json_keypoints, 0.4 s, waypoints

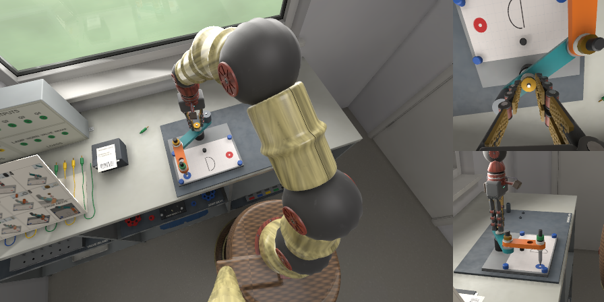R 547 263 129, 0 0 -100, -12 99 0, 27. Camera 41 188 875, 44 -5 -90, -10 -99 0
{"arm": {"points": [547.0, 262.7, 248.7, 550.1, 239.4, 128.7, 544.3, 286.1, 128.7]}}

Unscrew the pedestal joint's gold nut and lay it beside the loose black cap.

{"arm": {"points": [541.7, 259.2, 281.2, 543.0, 240.3, 161.1, 540.6, 279.2, 161.3]}}
